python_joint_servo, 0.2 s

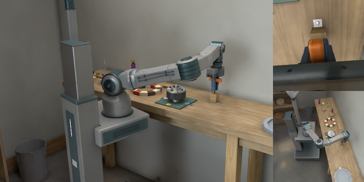R joints 65 76 93 90 105 -93 -74, 576 -194 79, -2 1 -100, 98 18 -2, 17. Torso joints 433. Base. Camera -892 -1448 720, 57 76 -32, 79 -61 -4
arm.servo_j([1.132, 1.326, 1.618, 1.577, 1.834, -1.628, -1.296])
arm.gripper.move(0.017)
torso.move(0.433)
base.move(0.000, 0.000, 0.000)

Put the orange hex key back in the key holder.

arm.servo_j([1.134, 1.339, 1.603, 1.591, 1.821, -1.609, -1.289])
arm.gripper.move(0.000)
